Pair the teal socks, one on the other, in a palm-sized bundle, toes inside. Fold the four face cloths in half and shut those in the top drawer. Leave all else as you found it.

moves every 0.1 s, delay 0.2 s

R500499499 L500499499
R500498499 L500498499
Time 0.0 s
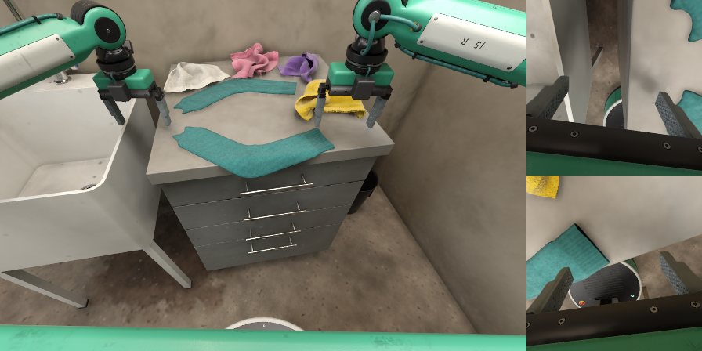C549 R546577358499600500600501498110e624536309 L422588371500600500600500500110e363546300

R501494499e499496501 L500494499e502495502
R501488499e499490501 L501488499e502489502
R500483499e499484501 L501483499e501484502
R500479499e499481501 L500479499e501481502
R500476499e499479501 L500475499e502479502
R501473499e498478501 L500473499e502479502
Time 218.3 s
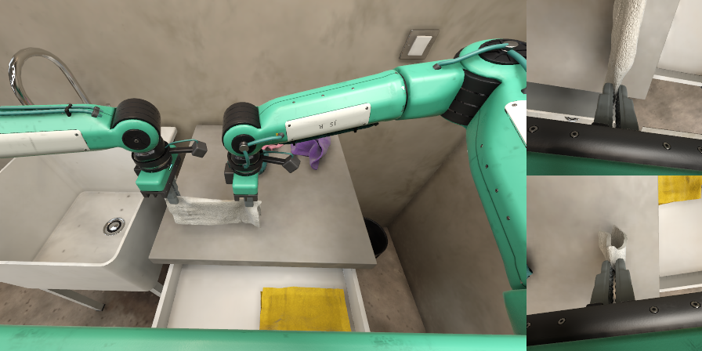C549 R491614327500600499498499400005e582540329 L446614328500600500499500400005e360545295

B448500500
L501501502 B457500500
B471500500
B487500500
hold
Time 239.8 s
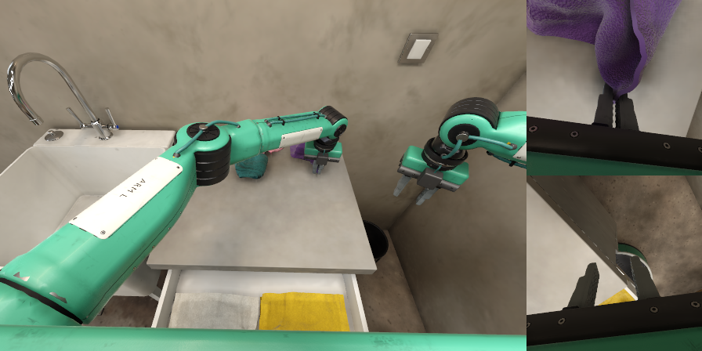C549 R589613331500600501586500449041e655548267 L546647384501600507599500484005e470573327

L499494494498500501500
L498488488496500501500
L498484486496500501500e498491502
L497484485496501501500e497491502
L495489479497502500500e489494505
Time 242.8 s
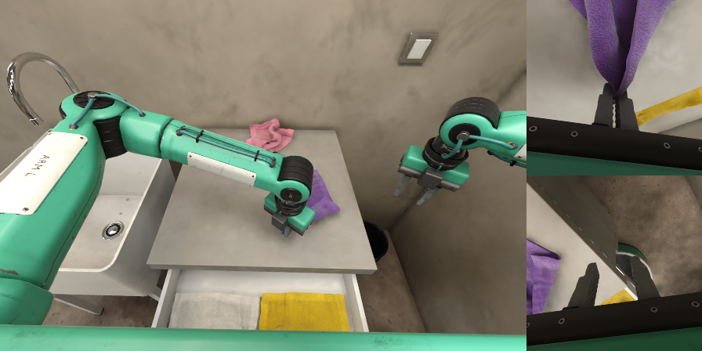C549 R589612331500600501586500449041e655548267 L514637320500600500578501437004e425561333

L498499499
L497499500
hold
hold
hold
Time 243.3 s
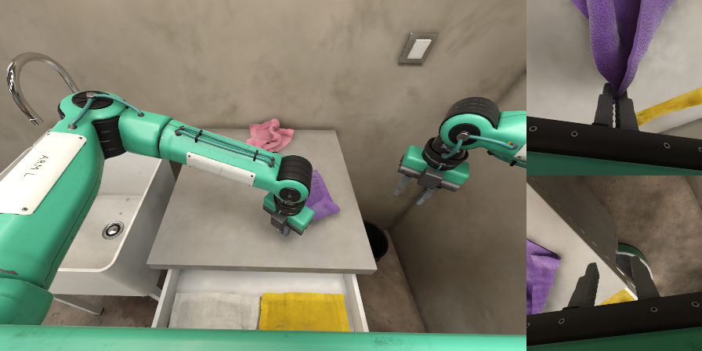C549 R589612331500600501586500449041e655548267 L513637320500600500578501437004e424561333

R490500498500503500500 L489493500500505500500
R481501497500506500500 L480486501500509500500
R477501497500507500500 L475483502500510499500
R477501497500507500503 L475483502500510500500
R479501496500507500500 L476483502500511500500
R480502496500507500500 L477483501499511500500
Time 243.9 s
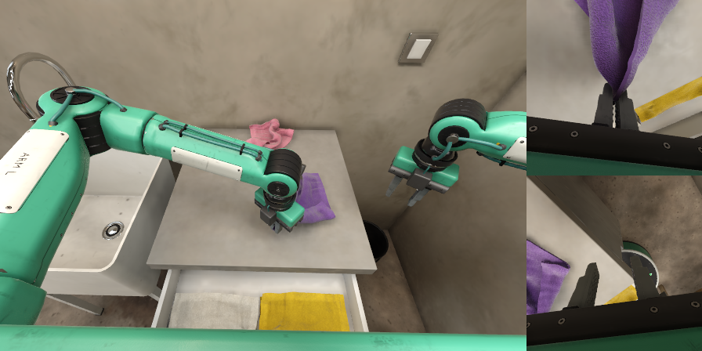C549 R584613331500600500583500444041e653547272 L508634321500600500572500431004e416558332

R479501497500507500500 L477483501499510500500
R478501497500507500500e490494519 L477483502500510500500e477486491
R478501497500507500500 L476483502500511500500
R479501497500506500500 L477484502500510500500
R487501498 L486491500500506500500
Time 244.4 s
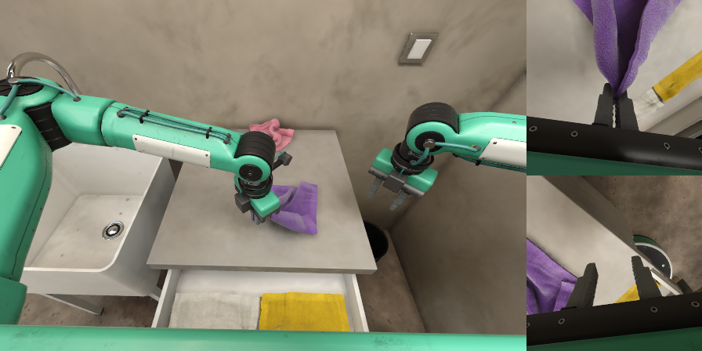C549 R572614330500600500574500432044e649545281 L494624322500600500556500417004e403552328

R495500499500501500500 L495497500
R500499499 L500499499
hold
hold
hold
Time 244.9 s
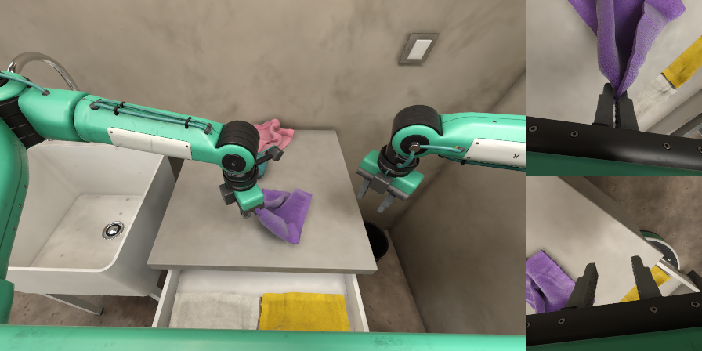C549 R567615329500600500570500428044e646544285 L489620323500600500548500412004e397549325

R498499499
R498499500
hold
R499498499
hold
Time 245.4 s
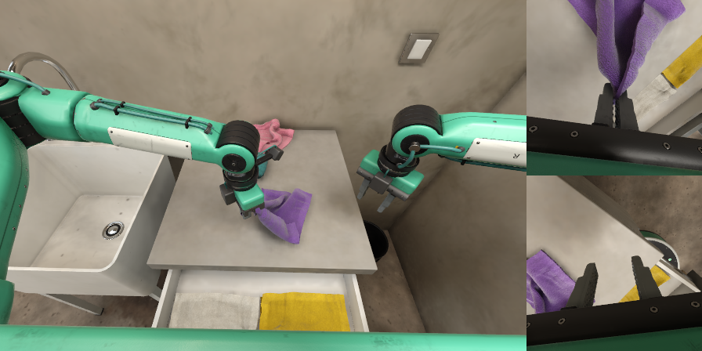C549 R566615329500600500570500428044e646544286 L489620323500600500549500413004e397549325

hold
R487501503500499500500 L491502498500501500500
R475503507500498500500 L483505497
R468503509500498500500 L478506496500502500500
R468503509501498500500e476496529 L478506496
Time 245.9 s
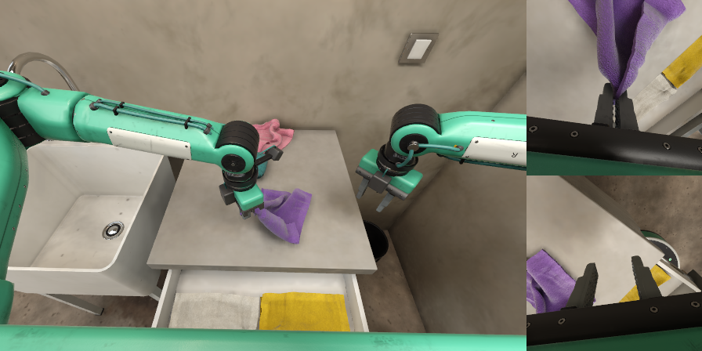C549 R564615330500600500570500429044e644544288 L487620323500600500548500412004e395549325

R471503508501497500500e475494527 L480505496
R472503507500497500500e475497526 L481505496500502500500
R471502508500497500500 L481505496
R470503509500497500503 L481506496
R470503509500498500500 L480506497500501500500
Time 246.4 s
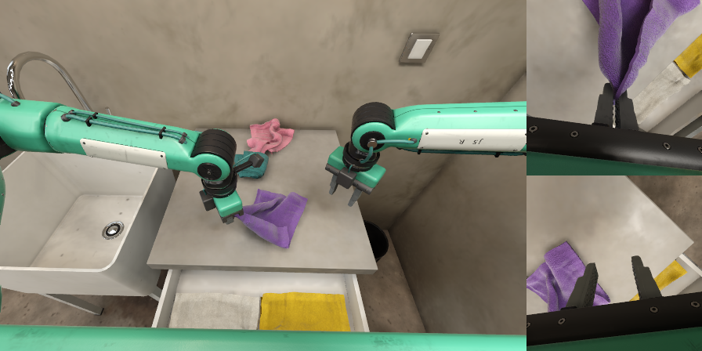C549 R549617335500600500573500432044e633542302 L477624321500600500546500411004e386551319

R471503508500498500500 L481506497500502500500
R471503508501497500500 L481506496500502500500e484500488
R471503508501497501500 L481506495500502500500
R471503509500498501500 L481505496
R471503509500498500500 L481505497
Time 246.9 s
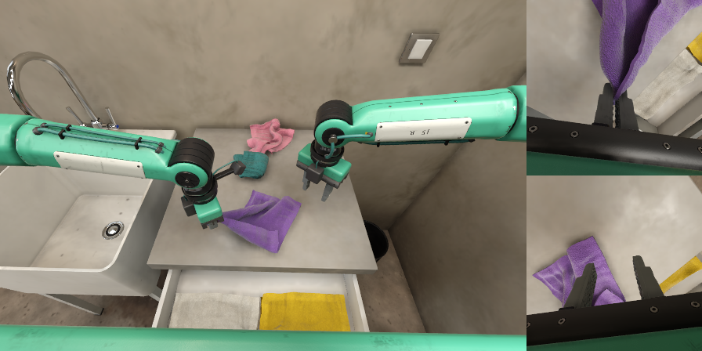C549 R534619340501600500576499435047e619543314 L468627320500600500544500410004e376553313

R471503509501497500500 L481506497500502501500
R471503508501497500500e472500514 L481506496
R472503508500497500500 L482505496500502500500
R473502508 L483504496
R483501504500499501500 L489503497
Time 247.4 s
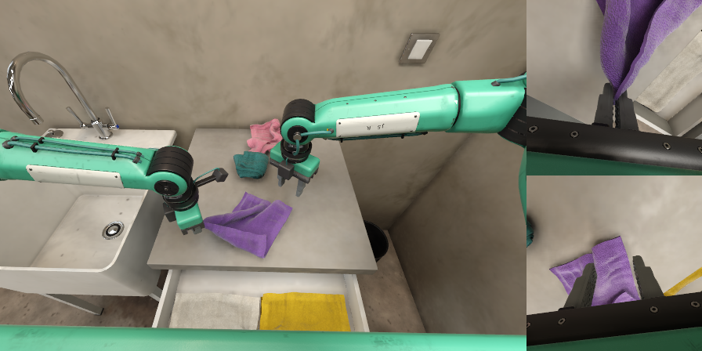C549 R517621345501600500580500439047e604544323 L456631318500600500542500409004e367554305

hold
hold
hold
hold
hold
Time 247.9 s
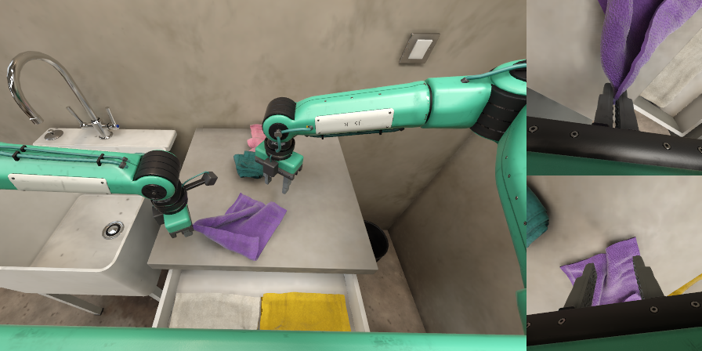C549 R509622348500600500581500441047e597545326 L451632317500600500541500409004e363555300

R501500499 L501499499
R502500499 L502499499
hold
hold
hold
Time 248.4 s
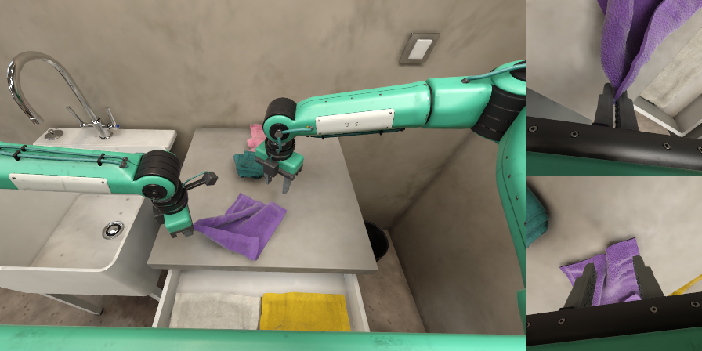C549 R510622348500600500581500441047e597545326 L452632317500600500541500409004e363555301

R487508501500497499500
R474516504500495498500
R468520506499494498500
R469519506499494499500
R469519505500494499500
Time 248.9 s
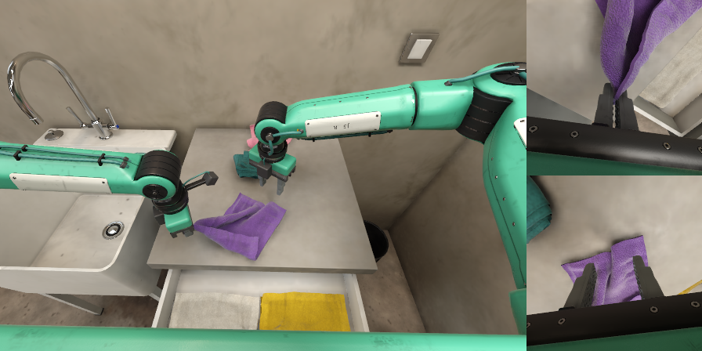C549 R505625349501600500582499443047e590547329 L451632318500600500541500409004e363555301

R470519505500494499500
R470519505500495499500
R472519505500495499500
R483519503
R495518501500499500500
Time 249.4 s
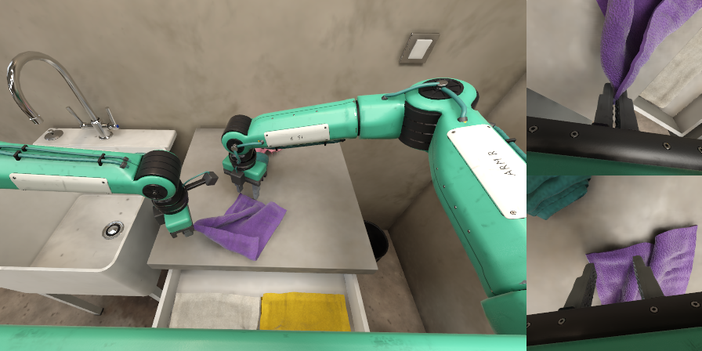C549 R487637352504600498588495453047e571556332 L452632317500600500541500409004e363555301

R501513499
R501507499
R501504499
R501503499
R501502499
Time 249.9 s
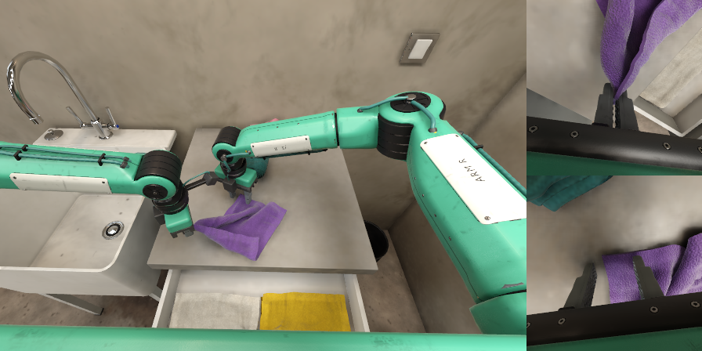C549 R482645353505600498590494456047e565561333 L452632317500600500541500409004e363555301

hold
hold
R502501498500500501493
R502501498500500501486
R502501498500500500500
R503502498500500500480
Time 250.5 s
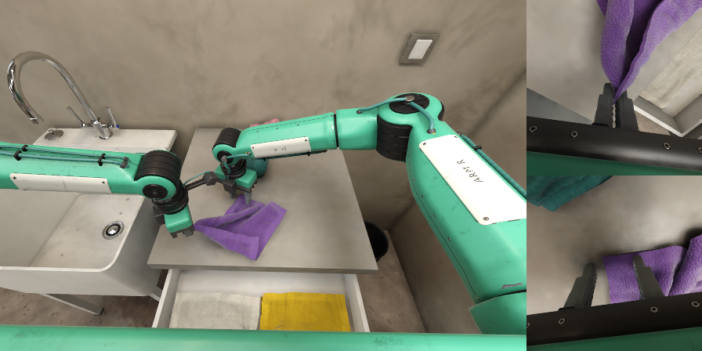C549 R482646353505600498590495456046e565562333 L452632318500600500541500409004e363555301

R503502498
R503502498500500500494
R503502498
R503502498500500500493
R503502498
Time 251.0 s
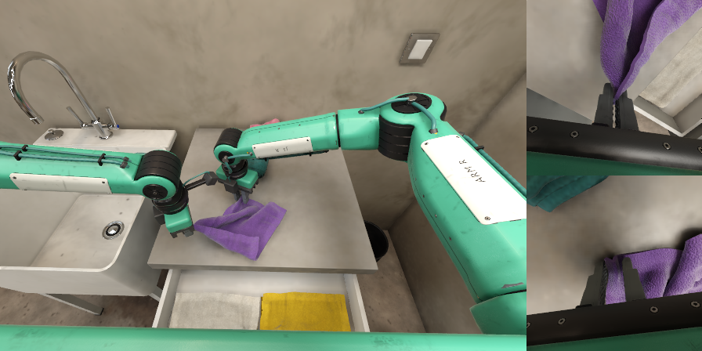C549 R483646353505600498590494456020e566562333 L452632318500600500541500409004e363555301

R503503498500500501496
hold
R503503498500500500495
R504503498
hold
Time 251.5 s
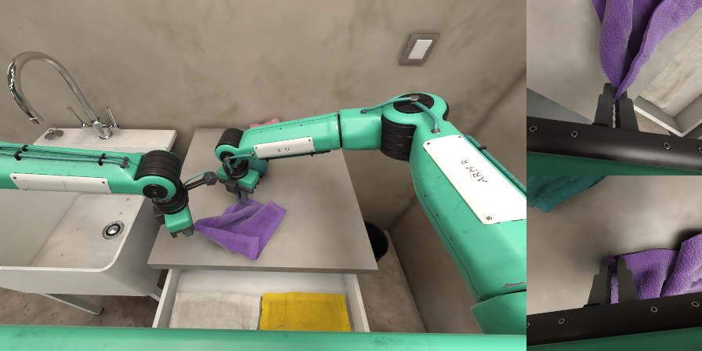C549 R484646353505600498590495456009e567562333 L452632318500600500541500409004e363555301

R503503498
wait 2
R504491496501504501500e505492500 L502493500
R506478494501508502500 L503486501
R507470494502510502500 L503483501
R506469494501510502500 L503483500
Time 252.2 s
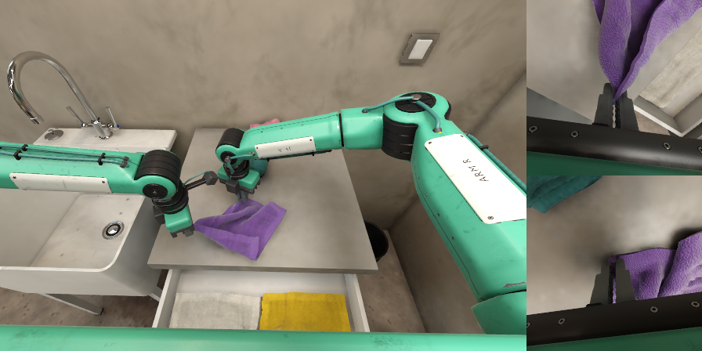C549 R485644352505600498589495454005e568560332 L452632318500600500541500409004e364555301

R505469495501510502500 L502484500
R506469495501511502500 L503484501500501500500
R513469493501512501500 L507480502500503500500e507487505
R520469491500513500500 L512476503500505500500
R524469491500514500500 L515474503500506500500
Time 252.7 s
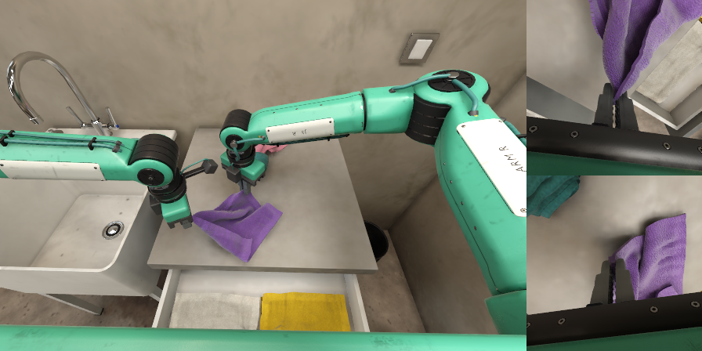C549 R487628350501600500579500438005e575550332 L453623319500600500540500409004e364551301

R524469491500514500500 L514474503500507500500
R524470490500514500500e524479491 L513474503500507500500
R523470490500514500500 L513474503500506500500
R523469490500514500500 L514474503501506500500
R524470491500514500500 L514475503501506500500
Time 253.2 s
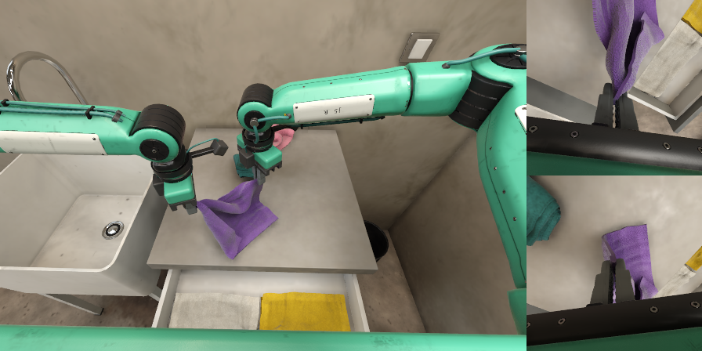C549 R499612345500600501561500420005e588540328 L459610321500600500530500405004e368543305

R524470491500514500500 L514474503500506500500
R524471490499514500500 L514474504500507500500
R526474489500514500500 L519477505500507500500e519486511
R530479488500513499500 L525480506500507500500e524485514
R532481487500513499500 L528481507500507501500
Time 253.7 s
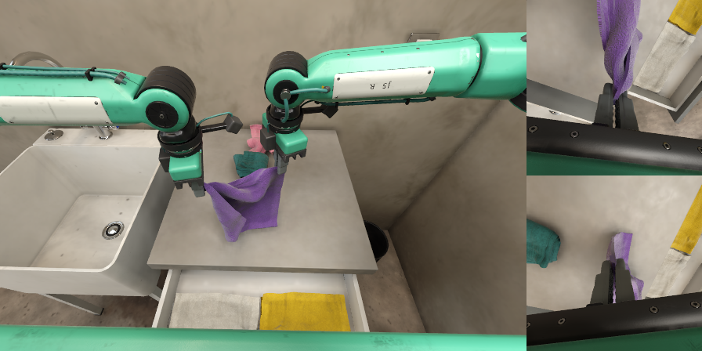C549 R511596340500600500538501407005e601530321 L466596323500600500520500402004e375536309

R532481487500513500500 L528481507500507500500
R531481487500513500500e527491479 L527481507500507500500
R530480487500513500500e526491478 L526481506500507500500
R530480487499513500500e526493477 L526480506501507500500
R528482488499512500500 L525482506501507499500
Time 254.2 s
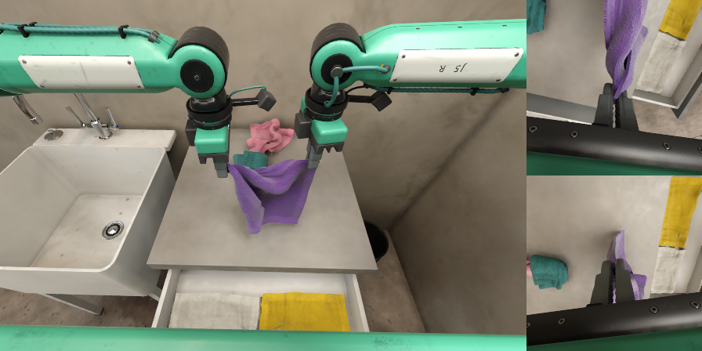C549 R527585334500600501514501401005e617525310 L480585328500600500507500400004e388529316

R517489492500507499500 L516489504
R506496497 L504496501500502500500
hold
R497499499
hold
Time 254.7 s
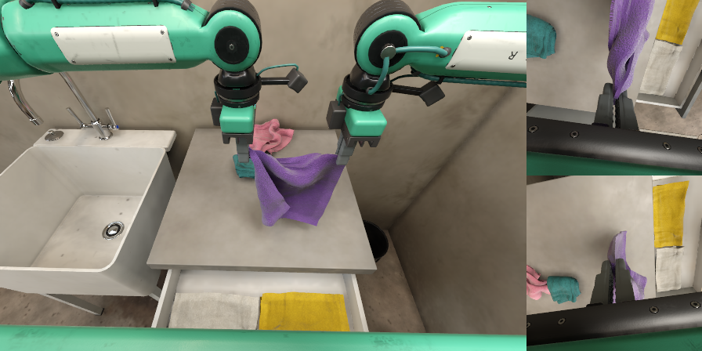C549 R539579330500600500499500400005e626523302 L490579331500600500498500400004e397526320

hold
L501499498
hold
hold
hold
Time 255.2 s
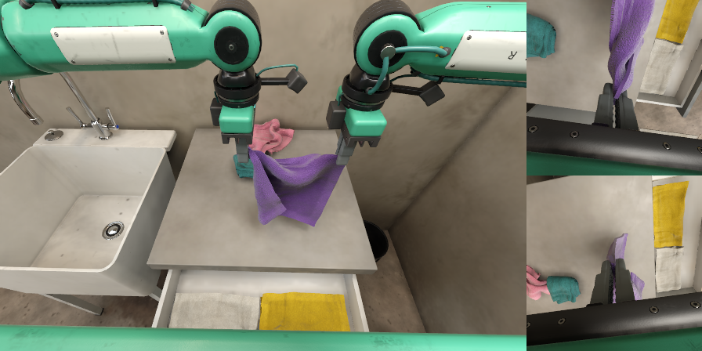C549 R538579330501600500499500400005e626523302 L490579330500600500498500400004e398526320

R500499499500501500500
hold
hold
hold
hold
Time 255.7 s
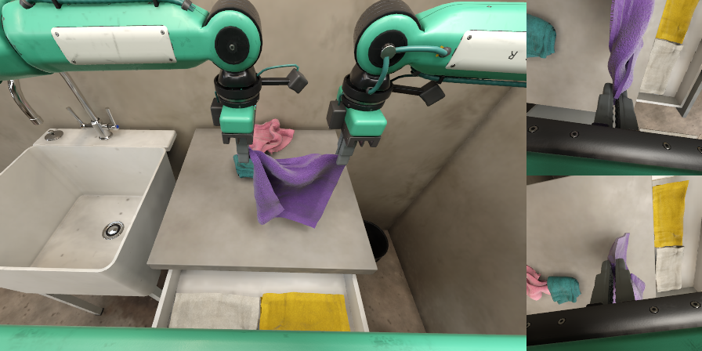C549 R539579330500600500498500400005e626523301 L490579330500600500498500400004e398526320

hold
hold
hold
hold
hold
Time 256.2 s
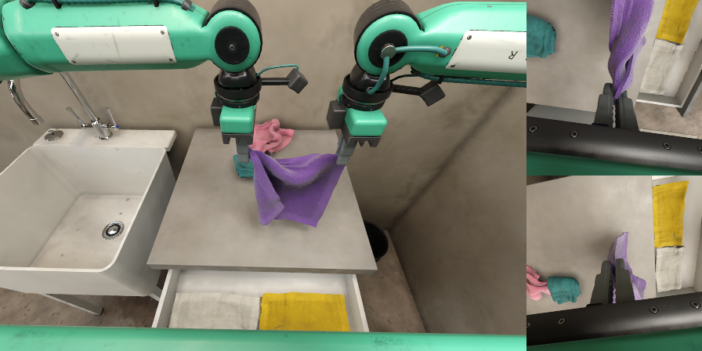C549 R539579330500600500498500400005e626523301 L490579330500600500498500400004e398526320

hold
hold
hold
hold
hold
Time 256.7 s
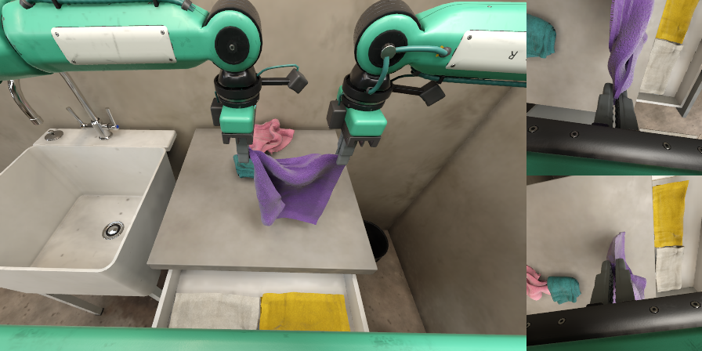C549 R539579330500600500498500400005e626523301 L490579330500600500498500400004e398526320

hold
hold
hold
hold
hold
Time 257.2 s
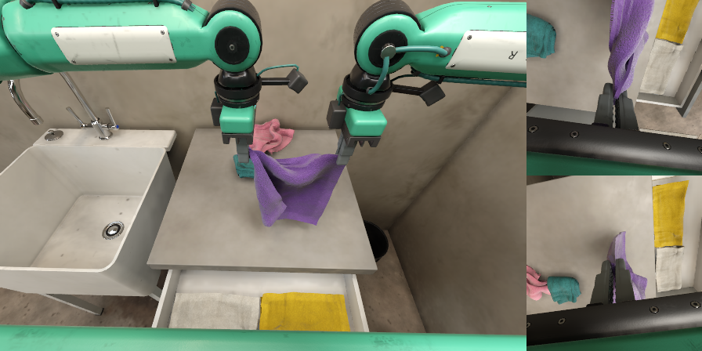C549 R539579330500600500498500400005e626523301 L490579330500600500498500400004e398526320

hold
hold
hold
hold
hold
